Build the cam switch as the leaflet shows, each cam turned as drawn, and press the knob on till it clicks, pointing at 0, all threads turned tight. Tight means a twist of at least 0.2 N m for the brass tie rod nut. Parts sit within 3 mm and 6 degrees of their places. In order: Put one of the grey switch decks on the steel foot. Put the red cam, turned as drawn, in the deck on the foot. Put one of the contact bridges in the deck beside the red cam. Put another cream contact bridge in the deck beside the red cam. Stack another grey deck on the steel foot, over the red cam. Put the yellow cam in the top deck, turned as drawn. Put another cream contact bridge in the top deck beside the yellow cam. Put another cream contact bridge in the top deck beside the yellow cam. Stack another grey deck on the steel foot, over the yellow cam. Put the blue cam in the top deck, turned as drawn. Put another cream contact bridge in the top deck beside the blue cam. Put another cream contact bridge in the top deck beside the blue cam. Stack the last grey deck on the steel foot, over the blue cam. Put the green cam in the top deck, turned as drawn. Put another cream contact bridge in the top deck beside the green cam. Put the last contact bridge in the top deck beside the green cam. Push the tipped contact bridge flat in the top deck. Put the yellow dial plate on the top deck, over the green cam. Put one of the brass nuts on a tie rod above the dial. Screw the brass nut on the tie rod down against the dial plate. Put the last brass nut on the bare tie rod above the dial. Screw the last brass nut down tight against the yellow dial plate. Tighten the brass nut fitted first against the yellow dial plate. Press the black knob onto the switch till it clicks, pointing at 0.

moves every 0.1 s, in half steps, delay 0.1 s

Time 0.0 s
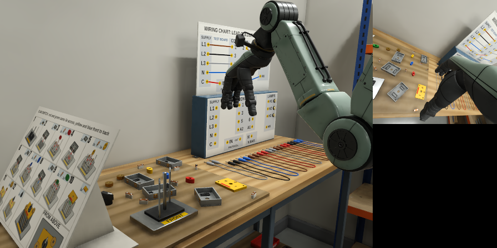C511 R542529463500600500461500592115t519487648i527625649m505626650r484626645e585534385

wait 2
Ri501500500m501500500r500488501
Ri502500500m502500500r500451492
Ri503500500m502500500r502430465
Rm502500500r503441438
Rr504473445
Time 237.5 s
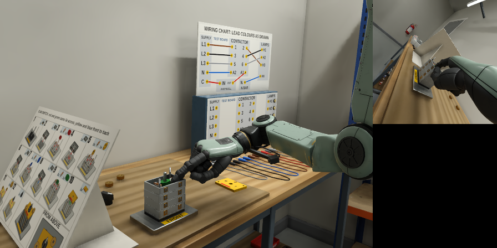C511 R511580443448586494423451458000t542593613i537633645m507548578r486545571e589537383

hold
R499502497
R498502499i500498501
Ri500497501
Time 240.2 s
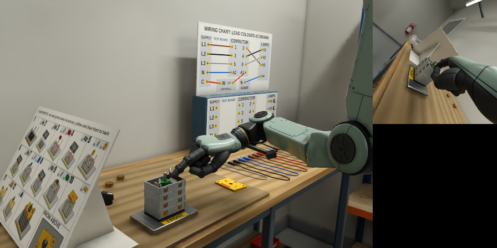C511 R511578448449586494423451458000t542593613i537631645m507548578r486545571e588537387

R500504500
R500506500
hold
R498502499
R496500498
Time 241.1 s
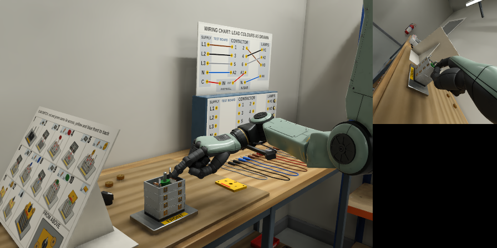C511 R511579448448585494423451459000t542593613i537632645m507548578r486545571e588537387

R496498495
hold
R497498496
hold
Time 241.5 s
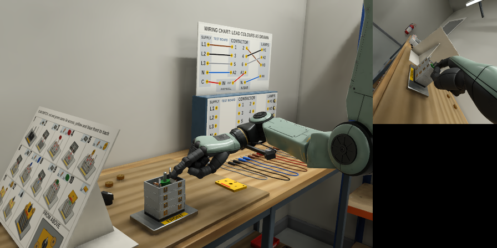C511 R510578447449586494423451459000t542593613i537631646m507548578r486545571e588537386

Ri500501500
hold
R498500499
hold
R500500500
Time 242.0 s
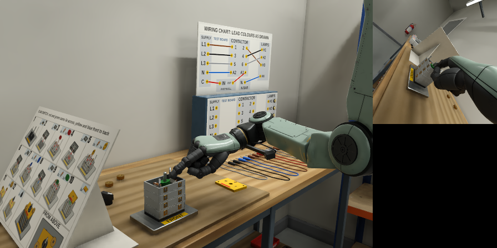C511 R510578447449586494423451458000t542593613i537632646m507548578r486545571e588537386

hold
R502500492
R504502484
R506504480
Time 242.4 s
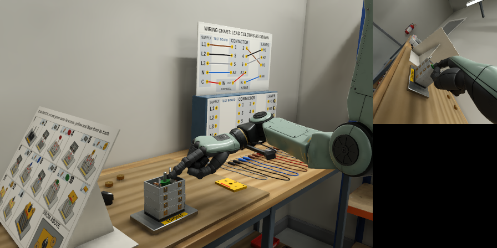C511 R510578446449586494423451458000t542593613i537632646m507548578r486545571e588537386

R505506482
R501508489
R500510496
R500508500
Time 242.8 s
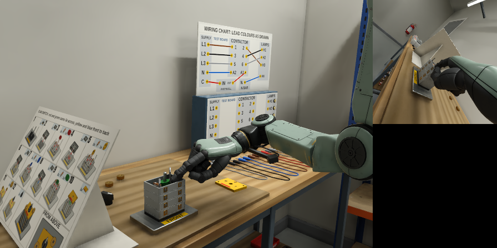C511 R511580442449586495423451458000t542593613i537632646m507548578r486545571e590537382

R500506500
R500504500i500499500
R500502500
R500498500i500498500
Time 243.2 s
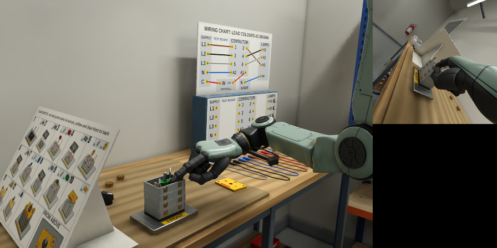C511 R511581442448585494423451458000t542593613i537634645m507548578r486545571e590537382

R499494502i500499500
R500490504i500498500
R501486507i500499500
R502488514
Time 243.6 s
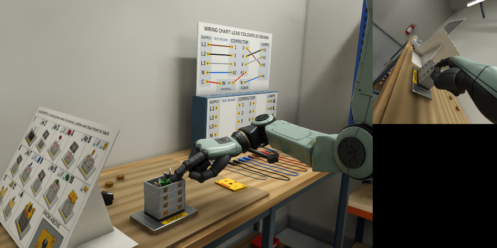C511 R511579443449586494423451458000t542593613i537632645m507548578r486545571e589537382

R502492519
R501498521
R500500518
R501502512
